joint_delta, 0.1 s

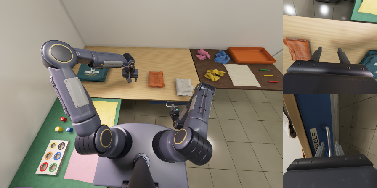R joints 29 88 -17 115 -24 -90 -105, 401 -278 681, 87 0 -50, -50 0 -87, 32. L joints 6 46 30 97 124 -54 -127, 512 104 933, 14 0 -99, -1 100 0, 54. Torso joints 549. Base. Head 3 60. Camera 40 3 1545, 49 3 -87, 5 -100 0

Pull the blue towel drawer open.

R495500505486507517504500 B500500500 E501500
